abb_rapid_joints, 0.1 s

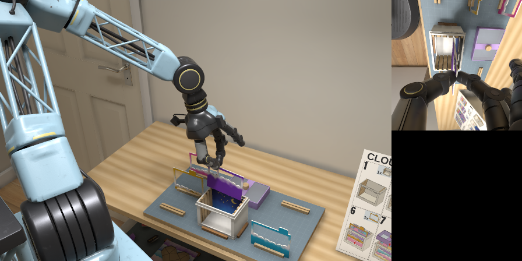R joints -82 45 -74 129 -130 -39 137, 555 137 1039, 18 -20 -96, 94 32 11, 0, tips 0 -12 175, 30 99 175, 0 7 177, -30 99 175. Torso joints 575. Base. Camera -124 -613 1767, 54 66 -53, 76 -65 -4
MoveAbsJ [-81.8,45.2,-74.5,128.9,-129.6,-39.3,137.0], vmax, fine, tool0;
g_MoveTo 0.0;
Set_thumb [0.0,-11.8,175.2];
Set_index [30.3,99.3,175.0];
Set_middle [0.0,7.1,177.5];
Set_ring [-30.3,99.3,175.0];
Set_torso [575.4];
Set_base [0.0,0.0,0.0];

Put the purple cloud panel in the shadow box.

MoveAbsJ [-81.9,46.2,-74.0,128.9,-129.1,-38.5,137.3], vmax, fine, tool0;
Set_thumb [0.0,8.2,165.0];
Set_index [30.3,99.1,175.1];
Set_middle [0.0,-24.9,158.1];
Set_ring [-30.3,99.1,175.1];
Set_base [0.1,0.0,0.0];
